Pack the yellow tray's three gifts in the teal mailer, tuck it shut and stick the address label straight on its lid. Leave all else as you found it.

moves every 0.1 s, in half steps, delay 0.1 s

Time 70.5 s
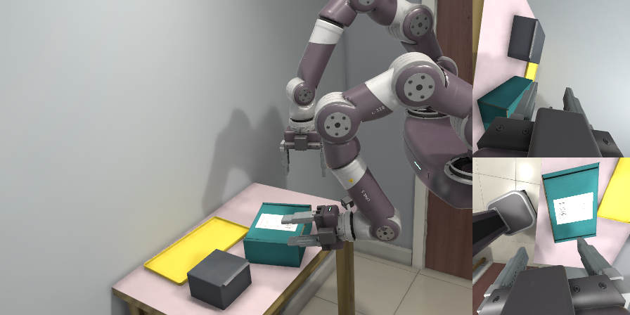C523 R532643541500600500405500531094e572530548 L511656492407517532484402506050e542582477

hold
hold
hold
hold
hold
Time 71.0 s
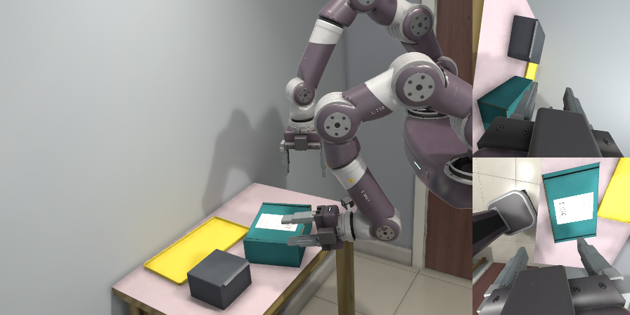C523 R532643541500600500405500531094e572530548 L511656492407517532484402506050e542582477

hold
hold
hold
hold
hold
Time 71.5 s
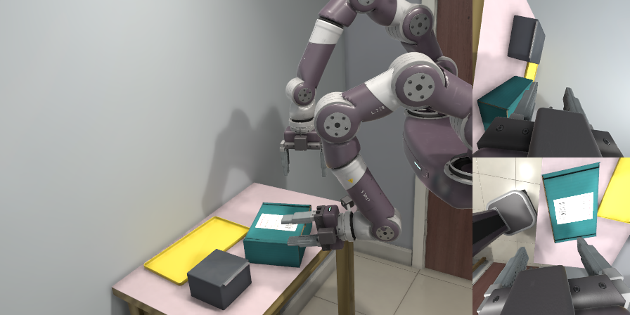C523 R532643541500600500405500531094e572530548 L511656492407517532484402506050e542582477

done
